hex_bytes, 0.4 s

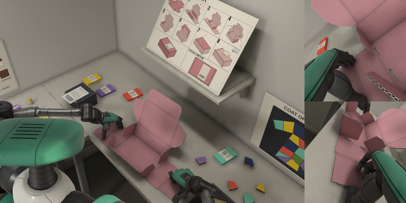R 105 1172 753, -7 99 16, -50 -17 85, 24, tips 16 19 106, 17 73 108, 6 43 74, -10 40 66, -22 39 60. L -181 1156 1041, 0 100 1, -71 1 -71, 84, tips 11 2 125, 21 -99 126, 3 -96 125, -12 -99 122, -27 -99 105. Base. Camera 1972, 0 68 74, 100 0 0

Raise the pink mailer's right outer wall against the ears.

800800800800800800E718077FE811800800800800800800800800800800800800800800800800800800170800800800800800800800800800800800800800800800800800800
